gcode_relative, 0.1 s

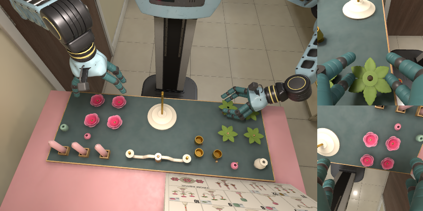R 472 -199 244, 0 0 -100, 19 -98 0, 112, tips 19 -66 131, 19 66 131, -19 66 131, -19 -66 131. L 398 223 69, 1 -79 -62, -100 -1 0, 43, tips 19 30 131, 19 -29 131, -19 -32 131, -19 32 131. Base. Camera 768 4 696, -48 -5 -87, -10 100 -1

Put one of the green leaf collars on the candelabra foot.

T2 G91 G1 X0.4 Y-4.4 Z3.7
